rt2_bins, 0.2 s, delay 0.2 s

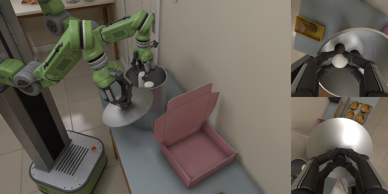R 591 -168 365, 42 3 -91, -37 -91 -20, 0, tips 20 -5 144, 18 6 145, -18 5 145, -18 -6 145. L 554 134 256, -1 0 -100, 88 -47 -1, 16, tips 19 15 144, 18 -17 146, -18 -20 145, -18 21 146. Base. Camera 832 -648 881, -24 69 -68, 95 32 -1

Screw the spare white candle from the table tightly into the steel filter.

0 128 128 128 128 128 128 255 128 128 128 128 128 128 128 128 128 128 128 128 128 128 128 128 128 94 252 128 128 128 128 128 128 128 128 128 128 128 128 128 128 128
